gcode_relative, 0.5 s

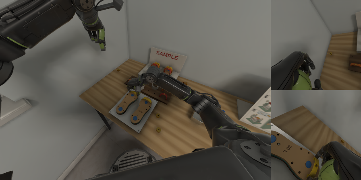R 489 -81 54, 0 0 -100, 70 71 0, 35, tips 15 11 124, 15 78 125, 6 44 67, -10 41 59, -22 40 53. L 572 46 330, 0 0 -100, -100 0 0, 16, tips 17 -25 106, 17 -69 107, 6 -44 74, -10 -40 66, -21 -39 59. Base. Head -11 49. Camera 100 -16 533, 64 -13 -75, -20 -98 0

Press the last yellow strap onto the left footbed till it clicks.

T1 G91 G1 X-0.5 Y-0.2 Z1.2 A0.0 B0.0 C0.0 S18.9
T1 M100 (thumb) -0.3 3.8 -0.2
T1 M100 (index) 0.6 -6.4 -0.9
T1 M100 (middle) 0.0 1.0 -3.0
T1 M100 (ring) 0.1 1.0 -2.0
T1 M100 (little) -0.2 1.2 -2.2
T2 G91 G1 X-0.6 Y-0.2 Z0.4 A0.0 B0.0 C0.0 S16.0
